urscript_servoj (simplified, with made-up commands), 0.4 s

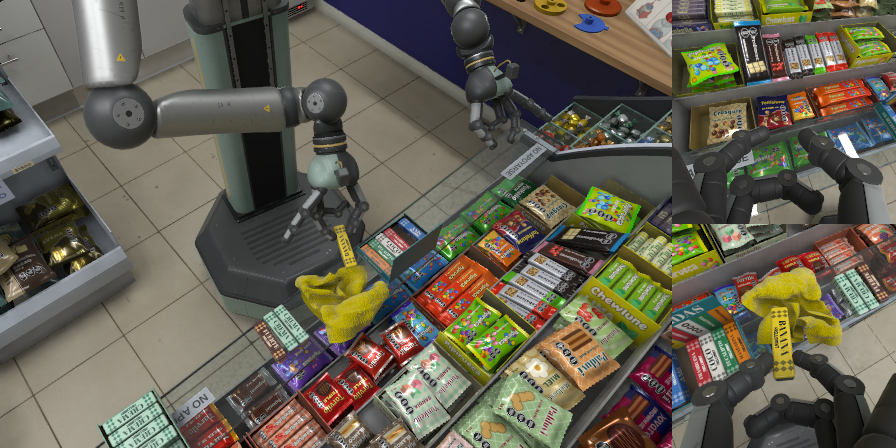R joints 42 23 -102 104 62 -93 138, 477 -74 93, 58 -19 -79, -24 -97 6, 15, tips 0 -18 145, 23 104 128, 0 15 147, -23 -22 97. L joints -35 37 3 121 -11 -29 128, 459 326 121, 78 -11 -61, -14 -99 0, 27, tips 0 23 145, 23 -104 128, 0 -21 147, -23 22 98. Torso joints 797. Base. Camera 935 -373 845, -51 32 -80, 51 86 2
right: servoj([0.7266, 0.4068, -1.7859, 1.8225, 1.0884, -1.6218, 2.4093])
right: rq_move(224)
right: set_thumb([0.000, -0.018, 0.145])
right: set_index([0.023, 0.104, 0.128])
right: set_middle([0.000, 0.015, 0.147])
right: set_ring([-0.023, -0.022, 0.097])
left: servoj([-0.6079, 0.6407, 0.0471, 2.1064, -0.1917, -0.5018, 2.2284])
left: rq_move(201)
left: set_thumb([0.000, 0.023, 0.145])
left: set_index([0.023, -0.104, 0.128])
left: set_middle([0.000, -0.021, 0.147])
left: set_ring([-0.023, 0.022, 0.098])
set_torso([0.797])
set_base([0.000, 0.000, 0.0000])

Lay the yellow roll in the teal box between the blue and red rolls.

right: servoj([0.4072, 0.3174, -1.3559, 1.8036, 0.8324, -1.3906, 2.0638])
right: rq_move(254)
right: set_thumb([0.000, -0.010, 0.142])
right: set_index([0.023, 0.103, 0.128])
right: set_middle([0.000, 0.001, 0.142])
left: servoj([-0.6073, 0.6407, 0.0468, 2.1055, -0.1917, -0.5014, 2.2284])
left: rq_move(200)
left: set_thumb([0.000, 0.024, 0.145])
left: set_middle([0.000, -0.022, 0.147])
set_base([0.000, 0.000, -0.0004])
